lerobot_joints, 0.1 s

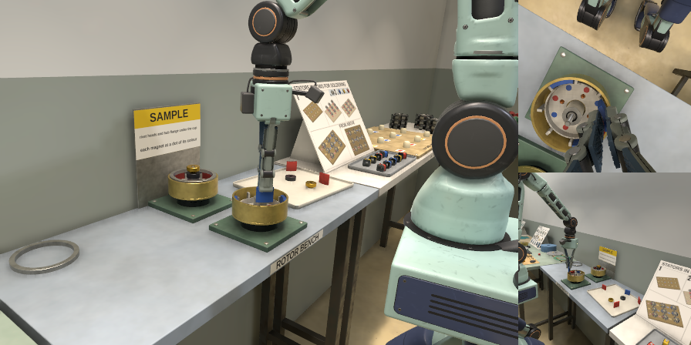R joints 0 2 -2 130 0 48 -37, 360 -7 125, 0 0 -100, -58 82 0, 6. Torso joints 280. Base. Camera 61 640 358, 42 -86 -29, -89 -45 4
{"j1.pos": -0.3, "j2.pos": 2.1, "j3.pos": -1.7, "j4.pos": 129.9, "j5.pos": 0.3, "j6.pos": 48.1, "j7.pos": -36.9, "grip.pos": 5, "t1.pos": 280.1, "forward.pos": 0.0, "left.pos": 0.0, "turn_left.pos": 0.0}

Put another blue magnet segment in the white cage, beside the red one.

{"j1.pos": -0.2, "j2.pos": 3.2, "j3.pos": -1.7, "j4.pos": 130.8, "j5.pos": 0.3, "j6.pos": 46.1, "j7.pos": -37.4, "grip.pos": 0, "t1.pos": 280.1, "forward.pos": 0.0, "left.pos": -0.1, "turn_left.pos": 0.0}
